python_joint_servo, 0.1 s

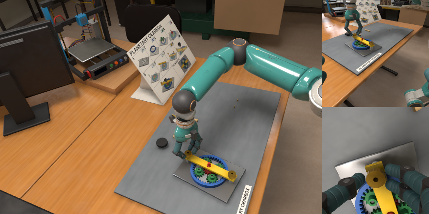R joints 92 91 -61 107 95 -85 -167, 494 -353 811, 0 0 -100, -89 -45 0, 26, tips 0 -22 145, 12 21 147, -12 21 147. L joints 41 45 25 125 -59 89 -130, 374 170 958, -4 -96 -26, -100 5 -5, 126, tips 0 75 145, 12 -74 147, -12 -74 147. Torso joints 342. Base. Camera 636 262 1575, -9 -76 -65, -97 21 -12
right.servo_j([1.597, 1.586, -1.063, 1.871, 1.658, -1.481, -2.911])
right.gripper.move(0.026)
right.move_thumb(0.000, -0.022, 0.145)
right.move_index(0.012, 0.021, 0.147)
right.move_middle(-0.012, 0.021, 0.147)
left.servo_j([0.709, 0.778, 0.438, 2.178, -1.024, 1.554, -2.268])
left.gripper.move(0.126)
left.move_thumb(0.000, 0.075, 0.145)
left.move_index(0.012, -0.074, 0.147)
left.move_middle(-0.012, -0.074, 0.147)
torso.move(0.342)
base.move(0.000, 0.000, 0.000)

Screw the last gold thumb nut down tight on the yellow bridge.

right.servo_j([1.597, 1.586, -1.062, 1.872, 1.658, -1.481, -2.907])
right.gripper.move(0.021)
right.move_thumb(0.000, -0.018, 0.146)
right.move_index(0.012, 0.015, 0.147)
right.move_middle(-0.012, 0.015, 0.147)
